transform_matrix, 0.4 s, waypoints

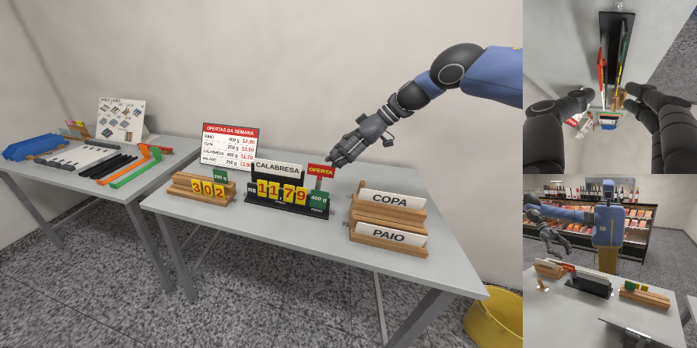R 774 -229 1099, 20 59 -78, -95 31 -2, 46, tips 0 -35 177, 15 33 178, -15 34 178. Base. Head 2 32. Camera 147 -3 1413, 85 3 -53, 4 -100 0
matrix: -0.232 -0.951 0.204 0.774 -0.749 0.308 0.586 -0.229 -0.620 -0.017 -0.784 1.099; gripper: 0.046; thumb: 0.000 -0.035 0.177; index: 0.015 0.033 0.178; middle: -0.015 0.034 0.178
base: 0.000 0.000 0.000
head: 0.037 0.555

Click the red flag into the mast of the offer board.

matrix: -0.223 -0.917 0.331 0.719 -0.753 0.378 0.539 -0.253 -0.619 -0.129 -0.774 1.135; gripper: 0.048; thumb: 0.000 -0.036 0.177; index: 0.015 0.034 0.179
base: 0.000 0.000 0.001
